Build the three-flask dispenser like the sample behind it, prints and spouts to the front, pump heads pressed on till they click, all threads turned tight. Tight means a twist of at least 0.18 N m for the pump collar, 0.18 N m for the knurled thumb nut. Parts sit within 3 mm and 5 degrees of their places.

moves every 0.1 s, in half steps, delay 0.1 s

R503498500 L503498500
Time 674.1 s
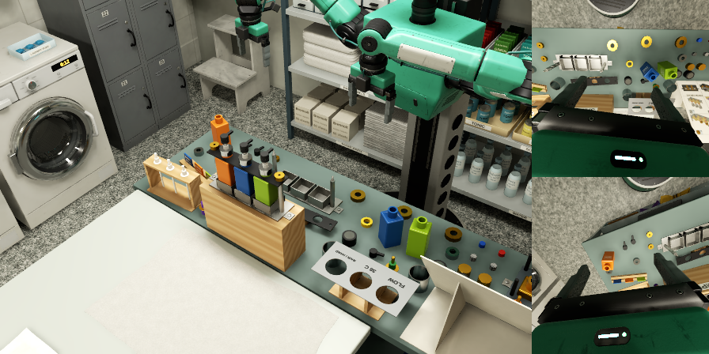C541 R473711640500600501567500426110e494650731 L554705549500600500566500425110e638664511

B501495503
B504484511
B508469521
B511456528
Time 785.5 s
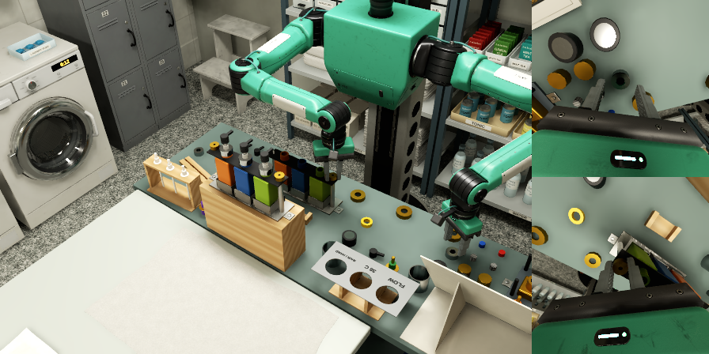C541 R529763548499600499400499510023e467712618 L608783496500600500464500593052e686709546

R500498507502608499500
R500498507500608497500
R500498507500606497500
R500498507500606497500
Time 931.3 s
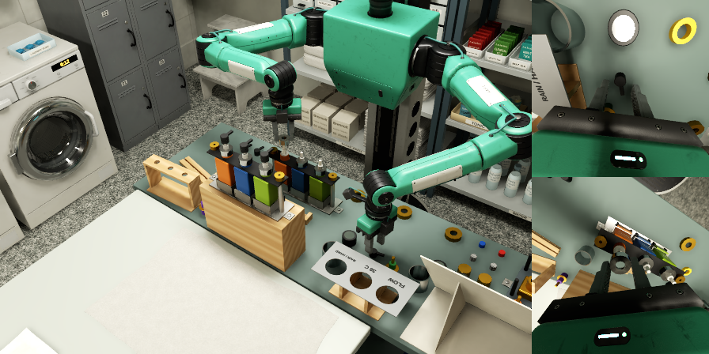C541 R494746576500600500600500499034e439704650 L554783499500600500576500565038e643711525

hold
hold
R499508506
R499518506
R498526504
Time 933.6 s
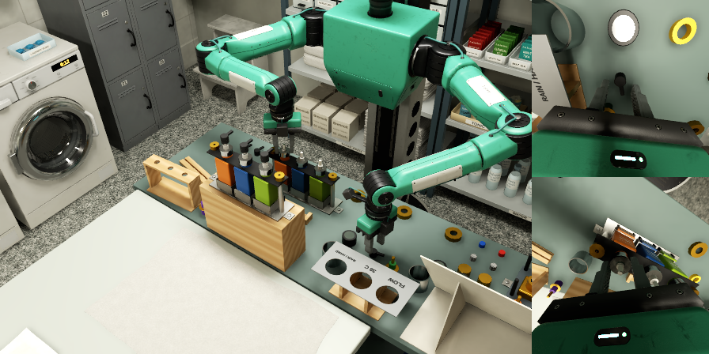C541 R494758577500600500600500499035e438711650 L554783499500600500576500565038e643711525

hold
hold
R500498503500544500500
R500498503500588500500
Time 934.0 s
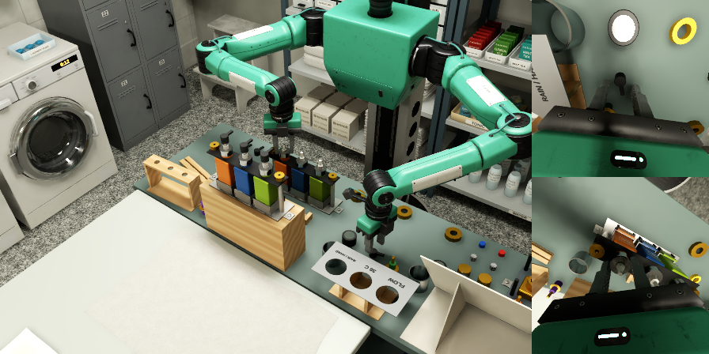C541 R494758577500600500600500495035e438711650 L554783499500600500576500565038e643711525

R500498503500606500500e500494500
R500498503500608500500
R500498503500608500500
R500498503500608500500
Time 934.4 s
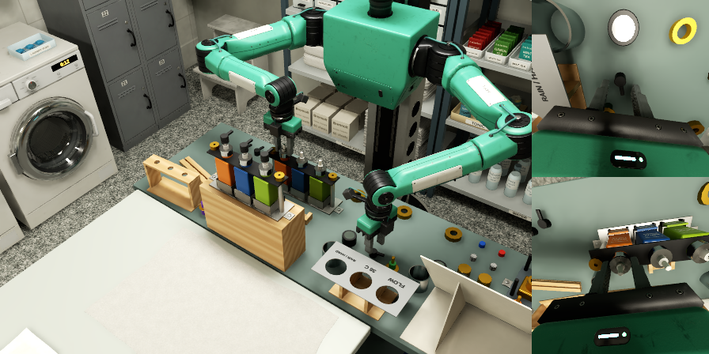C541 R494758577500600500575500434034e438710650 L554783499500600500576500565038e643711525

R501498504500608500500
R501498504500608500500
R501498504500608500500
R500500503502608499500e500492500
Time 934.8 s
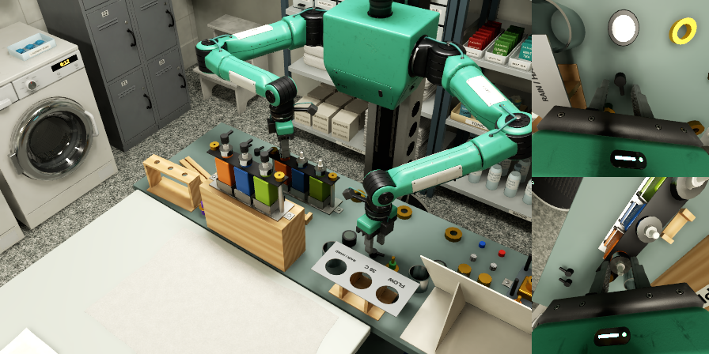C541 R494758577499600500495500400034e438710650 L554783499500600500576500565038e643711525

R500500503500606497500
R501498504502608499500
R501498504502608499500
R501498504502608499500
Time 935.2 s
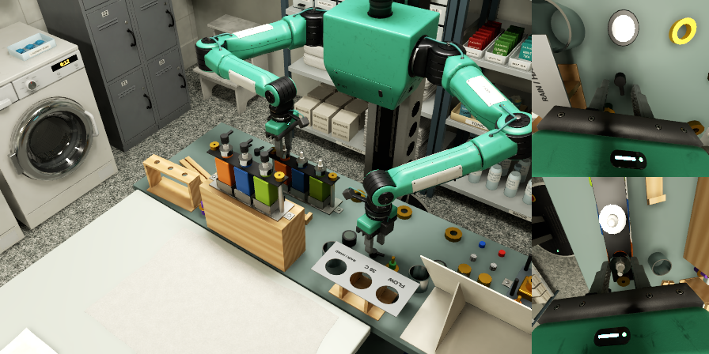C541 R494759577500600500433500426035e438708651 L554783499500600500576500565038e643711525

R501498504502606499500
R501498504502610499500
R500498503499608498500
R500498503499608498500
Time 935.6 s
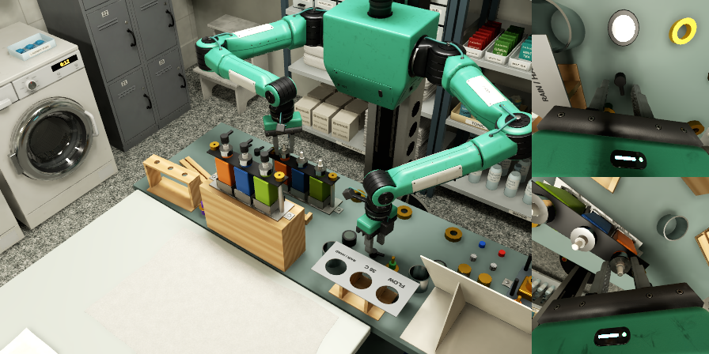C541 R494759577500600501400500506035e438708651 L554783499500600500576500565038e643711525

R500498503500608497500
R501498502500608497500
R501498502500606497500e502490499
R501500502499608498500
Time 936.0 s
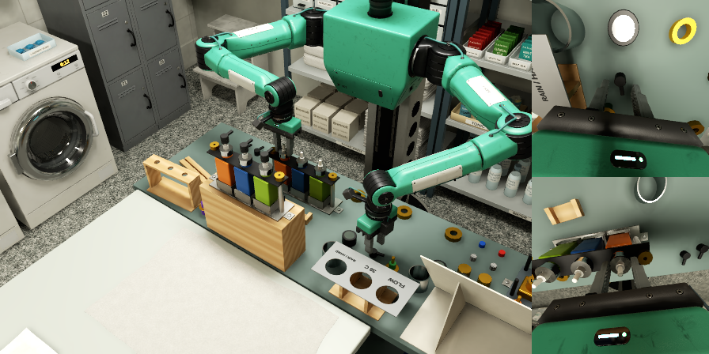C541 R494759577500600501427500569035e438707651 L554783499500600500576500565038e643711525

R500500503500608500500
R500500503500608500500
R500500503499608498500
R500500503499600498500
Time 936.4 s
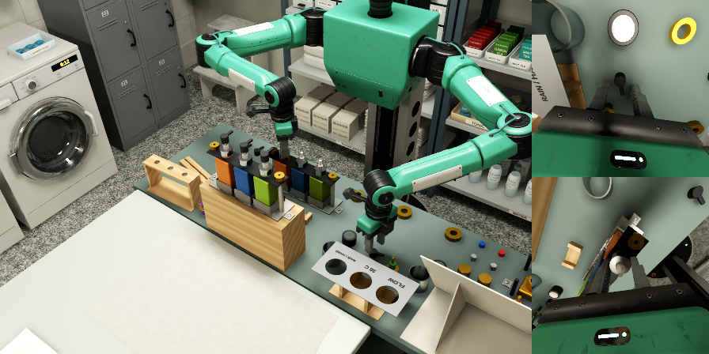C541 R494759577500600500498500600034e438705651 L554783499500600500576500565038e643711525

R500498503500564500500
R500498503500524500500
hold
hold
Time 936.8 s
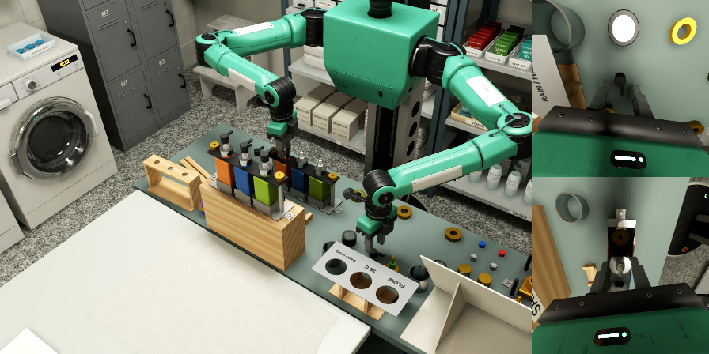C541 R494759577501600500545500589034e438705651 L554783499500600500576500565038e643711525

R500498503500500500510
R500498503500500500507
hold
hold
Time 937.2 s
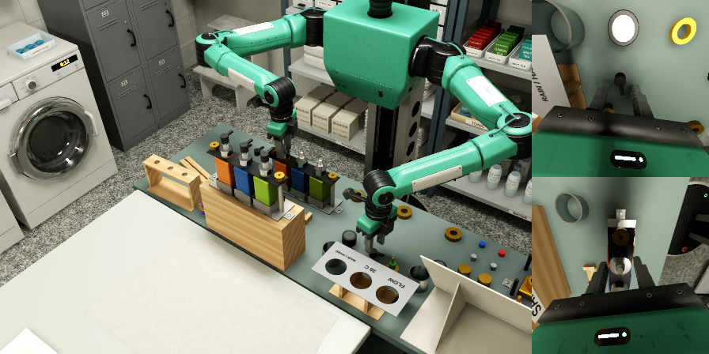C541 R494759577501600500545500589041e438705651 L554783499500600500576500565038e643711525

R501500502498476501500
R501500502498434501500
R501498504500404500500
R500498503500392500500
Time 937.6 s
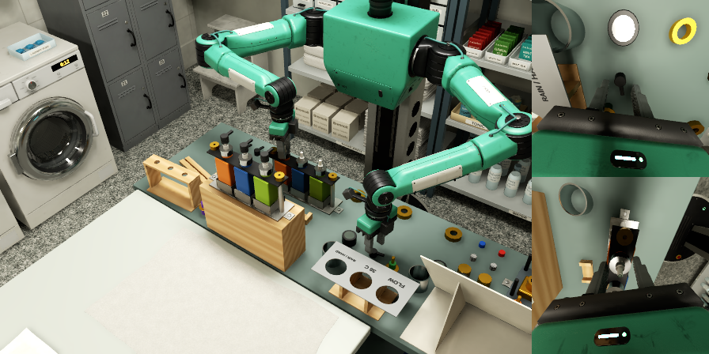C541 R494759577500600500515500599041e438706651 L554783499500600500576500565038e643711525

R500498503498390501500
R500498503498390501500
R499498506498390501500e500500500
R500500503498392501500
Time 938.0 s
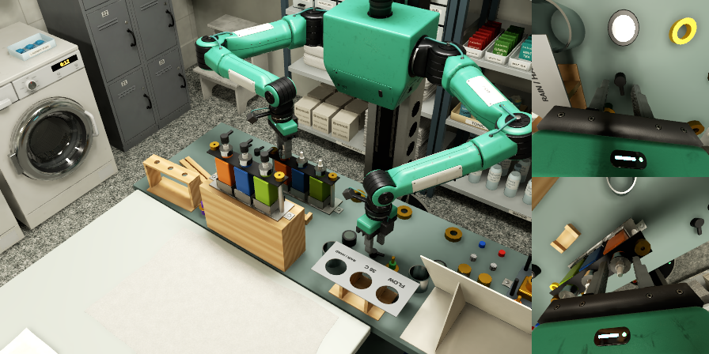C541 R494759577500600500439500579041e438707651 L554783499500600500576500565038e643711525

R500498503498392501500
R500500503500390500500
R500498503500390500500
R500498503498390501500
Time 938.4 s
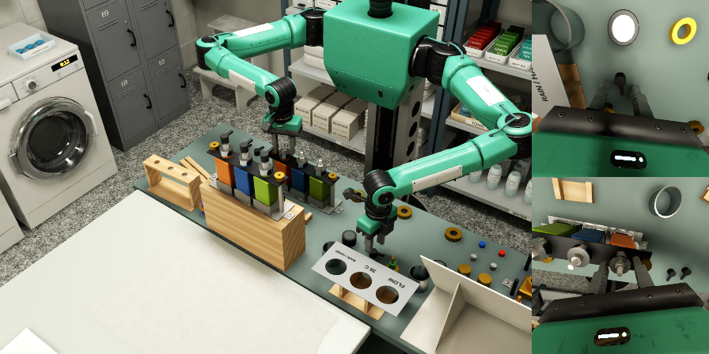C541 R494759577500600501402500521041e438708651 L554783499500600500576500565038e643711525

R500498503498392501500
R501498504498390501500
R500498503500390500500
R500498503500392500500e500498500
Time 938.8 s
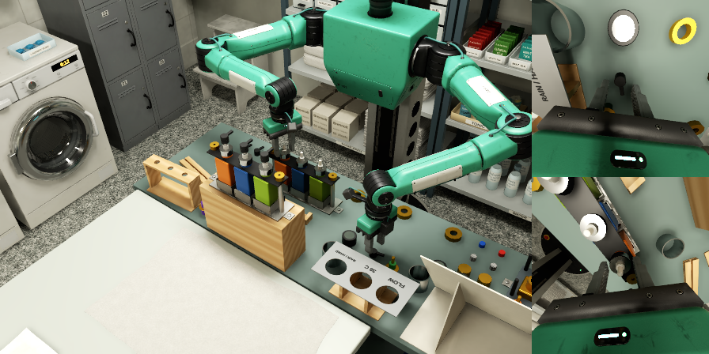C541 R494759577500600500417500444041e438709651 L554783499500600500576500565038e643711525

R500500503500390500500 Le492494499
R500498503498390501500
R500498503498392501500
R500498503498390501500
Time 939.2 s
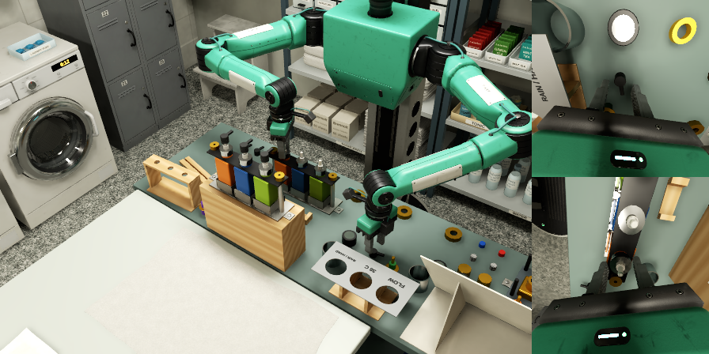C541 R494759577500600500493500400041e438709651 L554783499500600500576500565038e643710525

R500498503500392500500
R501498504500392500500
R501498504500390500500
R500498503498390501500
